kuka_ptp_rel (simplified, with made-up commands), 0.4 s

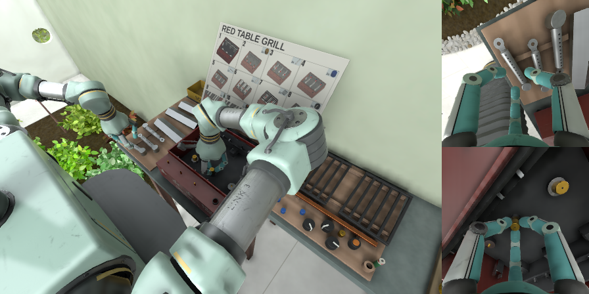R joints 95 2 -113 93 -103 80 -130, 419 60 42, -9 0 -100, 96 25 -9, 16, tips 0 -16 146, 14 8 146, -14 8 147. L joints 76 89 -94 138 -136 89 32, 304 397 54, 12 1 -99, 99 12 12, 38, tips 0 27 147, 23 -13 146, -23 -13 146. Torso joints 399. Base. Camera 147 -286 676, 44 47 -77, 67 -74 -7

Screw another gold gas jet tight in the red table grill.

R: PTP_REL {A1 -0.95, A2 0.11, A3 1.35, A4 -0.25, A5 -1.84, A6 2.15, A7 26.87}
R: GRIP(0.0)
R: SET_thumb({thumb_x 0.0, thumb_y 5.8, thumb_z -1.3})
R: SET_index({index_x -5.6, index_y -4.1, index_z -2.4})
R: SET_middle({middle_x 7.3, middle_y -4.3, middle_z -3.1})
